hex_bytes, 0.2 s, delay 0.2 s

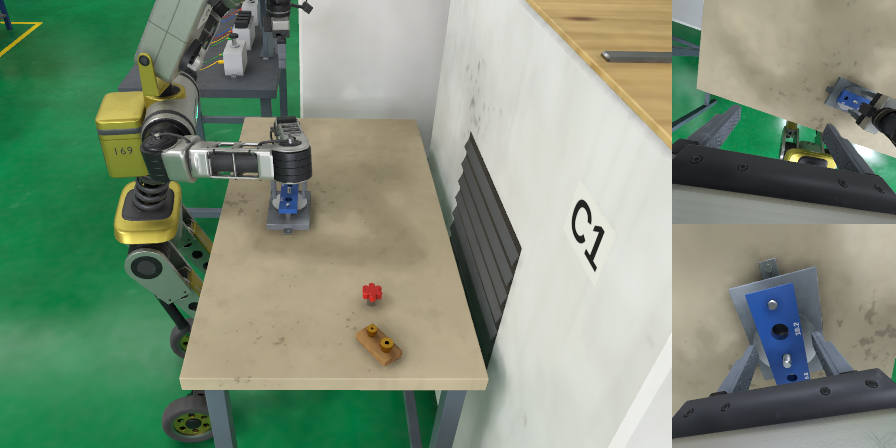R -113 902 1326, 0 100 1, -100 0 -2, 72. L -149 611 1613, 0 100 0, 16 0 -99, 110. Base. Camera 1820, 1 60 80, 100 -2 0

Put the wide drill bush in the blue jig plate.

87C7C47307FB8127E9589800800800800800800000800800800
